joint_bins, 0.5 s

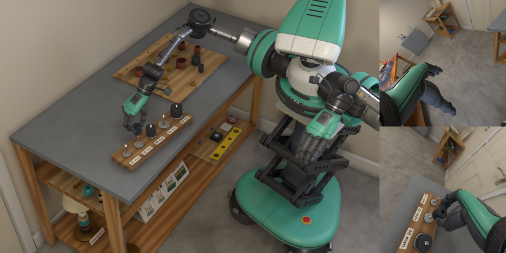R joints -37 122 49 87 93 -49 28, 657 -351 132, -1 0 -100, 100 0 -1, 25, tips 15 27 125, 23 67 125, 6 67 125, -10 43 56, -22 41 51. L joints 129 74 -69 125 91 -98 50, 441 250 308, 0 0 -100, -100 0 0, 96, tips 15 12 123, 21 -106 124, 4 -106 125, -13 -107 122, -28 -104 102. Torso joints 133. Base. Camera 1440 750 1337, -52 -54 -67, -73 69 1

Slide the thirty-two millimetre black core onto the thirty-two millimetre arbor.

125 127 125 131 122 135 133 27 128 128 128 128 128 128 128 128 128 128 128 128 128 128 128 128 128 128 128 128 128 128 255 128 128 128 128 128 128 128 128 128 128 128 128 128 128 128 128 128 128 128
